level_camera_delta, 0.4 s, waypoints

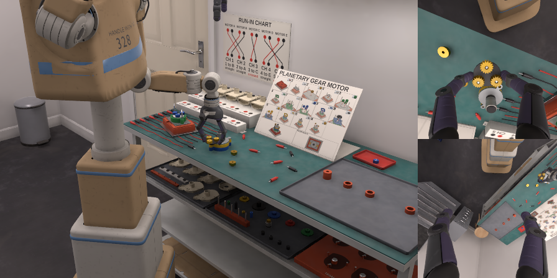R 28 171 1196, 0 100 0, 14 0 99, 126, tips 0 -74 146, 0 74 147. L 4 734 1673, 0 100 0, -90 0 43, 48, tips 0 32 146, 0 -32 147. Base. Camera 809, 0 40 92, 100 1 0

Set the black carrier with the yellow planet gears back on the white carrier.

R500500500 L443452621500485500485t500496499i500505499 B500500500
